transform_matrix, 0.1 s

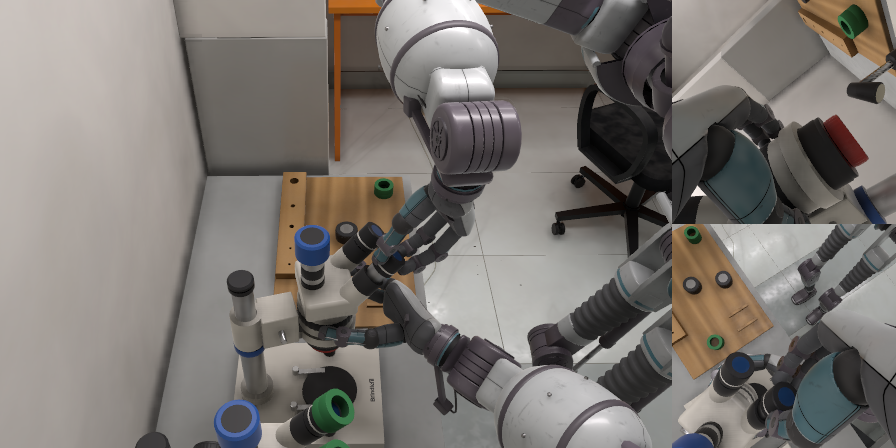R 530 227 1195, 64 13 -76, -66 -41 -63, 28, tips 22 34 153, 34 83 154, 9 81 154. L 621 214 1066, 99 -4 10, 4 100 0, 81, tips 21 -7 153, 34 -109 155, 9 -109 155. Base. Camera 618 868 1893, 0 -71 -70, -100 1 0
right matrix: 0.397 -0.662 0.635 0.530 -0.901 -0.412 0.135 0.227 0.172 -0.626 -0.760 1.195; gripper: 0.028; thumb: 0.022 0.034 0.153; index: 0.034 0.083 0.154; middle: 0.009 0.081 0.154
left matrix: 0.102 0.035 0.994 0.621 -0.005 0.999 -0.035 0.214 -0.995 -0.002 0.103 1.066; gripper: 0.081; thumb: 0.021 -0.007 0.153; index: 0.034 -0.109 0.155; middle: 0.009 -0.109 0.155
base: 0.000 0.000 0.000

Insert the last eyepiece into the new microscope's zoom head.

right matrix: 0.398 -0.662 0.635 0.538 -0.901 -0.412 0.135 0.229 0.172 -0.626 -0.760 1.185; gripper: 0.013; thumb: 0.024 0.051 0.148; index: 0.032 0.074 0.152; middle: 0.008 0.072 0.151
left matrix: 0.102 0.035 0.994 0.621 -0.006 0.999 -0.035 0.214 -0.995 -0.002 0.102 1.066; gripper: 0.067; thumb: 0.023 -0.034 0.151; index: 0.033 -0.096 0.155; middle: 0.009 -0.096 0.153
